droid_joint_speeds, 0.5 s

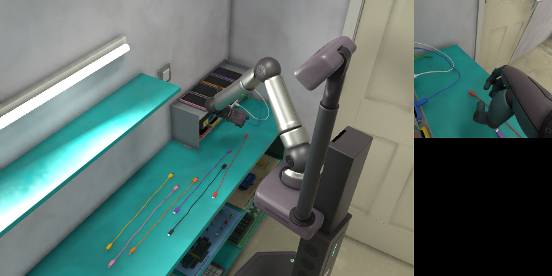R joints 20 50 20 91 114 -73 2, 537 -218 931, 31 -37 -88, -74 -67 2, 14, tips 17 26 106, 17 67 108, 7 43 74, -10 40 66, -21 39 60. Torso joints 722. Base. Camera -439 1069 2165, 52 -57 -64, -73 -68 1

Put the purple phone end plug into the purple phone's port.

[-0.23, 0.36, 0.04, -0.31, 0.43, -0.29, 0.61, 0.85, 0.000, 0.000, 0.000, 0.000, 0.000, 0.000, 0.000, 0.000, 0.000, 0.000, 0.000, 0.000, 0.000, 0.000, 0.000, 0.000, 0.000, 0.000, 0.000]
